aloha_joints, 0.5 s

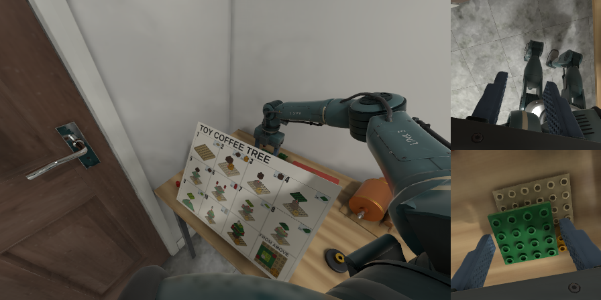R joints 88 44 -114 58 -78 68 -105, 562 -398 58, 0 -1 -100, -89 -45 0, 74. L joints 158 54 -108 105 -41 115 58, 288 255 510, 0 -1 -100, 4 -100 1, 42. Torso joints 377. Base. Camera 108 -31 554, 71 -28 -65, -37 -93 0
[2.761, 0.940, -1.894, 1.828, -0.710, 2.010, 1.015, 0.38, 1.529, 0.774, -1.983, 1.008, -1.358, 1.184, -1.837, 0.67, 0.377, 0.000, 0.000, 0.000]

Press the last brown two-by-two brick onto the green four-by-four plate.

[2.759, 0.948, -1.894, 1.836, -0.715, 2.010, 1.010, 0.38, 1.538, 0.776, -1.981, 1.011, -1.358, 1.193, -1.836, 0.67, 0.377, 0.000, 0.000, 0.000]
